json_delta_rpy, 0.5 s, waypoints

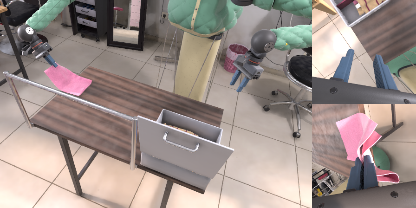R 771 -464 864, -18 61 -77, 22 -74 -63, 3. L 487 456 1071, 17 -9 -98, -49 -87 0, 36. Camera 1330 587 1653, -62 -38 -69, -60 80 10

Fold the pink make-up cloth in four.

{"right": {"position": {"x": 2.0, "y": -4.5, "z": 8.8}, "rotation": {"roll": -6.5, "pitch": -1.9, "yaw": 0.1}, "grip": 0.04}, "left": {"position": {"x": 0.0, "y": 0.2, "z": -0.1}}}
